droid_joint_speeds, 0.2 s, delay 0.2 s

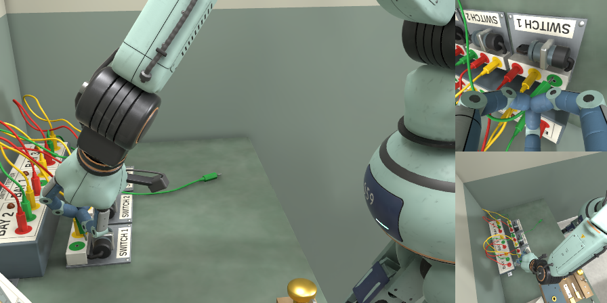R joints -20 42 93 -58 44 3, 573 70 76, 32 -47 -82, 52 81 -26, 1, tips 0 -8 133, 7 4 129, -7 7 133. Torso joints 273. Base. Camera 455 749 483, -14 -90 -42, -99 15 0

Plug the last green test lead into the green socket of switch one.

[-0.01, 0.11, -0.11, -0.17, 0.04, 0.15, 1.00, 0.000, 0.000, 0.000, 0.000, 0.000, 0.000, 0.000, 0.000, 0.000, 0.000, 0.000, 0.000, 0.00]
